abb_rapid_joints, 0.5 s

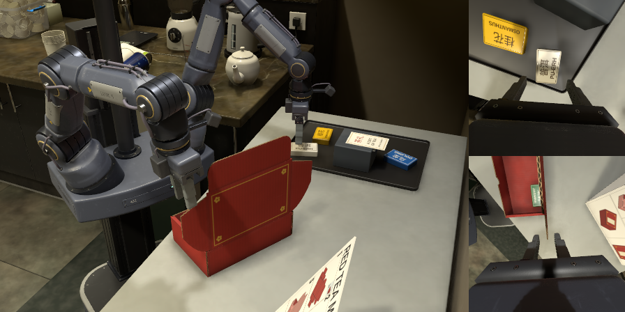R joints -19 44 -6 45 -8 94 -77, 586 -115 242, -1 12 -99, 100 2 -1, 30. L joints 24 4 -17 114 -19 50 18, 289 447 73, 0 0 -100, 74 -67 -1, 82. Torso joints 448. Base. Camera 1287 -464 796, -71 48 -51, 57 82 -3
T_ROB_R: MoveAbsJ [-18.6,44.4,-6.1,45.1,-8.4,94.2,-77.3], vmax, fine, tool0;
T_ROB_R: g_MoveTo 30.1;
T_ROB_L: MoveAbsJ [23.7,3.9,-16.7,114.1,-18.7,50.5,18.2], vmax, fine, tool0;
T_ROB_L: g_MoveTo 82.2;
Set_torso [448.3];
Set_base [0.0,0.0,0.0];

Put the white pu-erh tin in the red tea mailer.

T_ROB_L: MoveAbsJ [26.5,10.9,-18.3,117.9,-17.7,38.7,15.8], vmax, fine, tool0;
Set_base [0.1,-0.1,0.0];
